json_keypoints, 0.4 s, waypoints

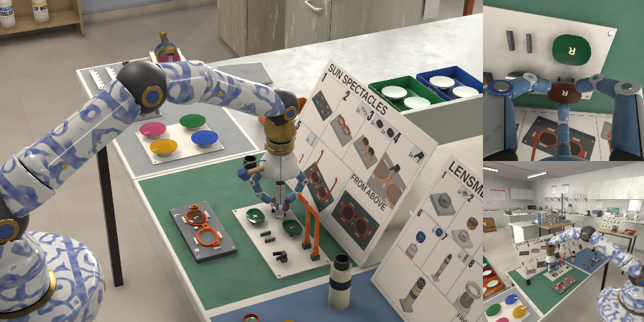R 643 113 32, 0 0 -100, 34 94 0, 39, tips 0 -28 133, 23 13 133, -24 14 132. Base. Camera 96 -1145 1033, 29 79 -54, 94 -35 -1
{"arm": {"points": [643.7, 112.7, 151.6, 633.3, 85.3, 31.6, 653.5, 140.4, 31.6], "thumb": [0.0, -27.7, 132.7], "index": [23.3, 13.5, 132.8], "middle": [-23.7, 13.5, 132.2]}, "base": [0.0, 0.0, 0.000]}

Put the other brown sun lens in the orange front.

{"arm": {"points": [607.2, 106.7, 171.5, 599.1, 86.4, 51.5, 614.2, 127.4, 51.5], "thumb": [0.0, -24.0, 131.1], "index": [18.9, 11.1, 130.5], "middle": [-19.4, 10.9, 130.0]}, "base": [0.1, 0.2, 0.000]}
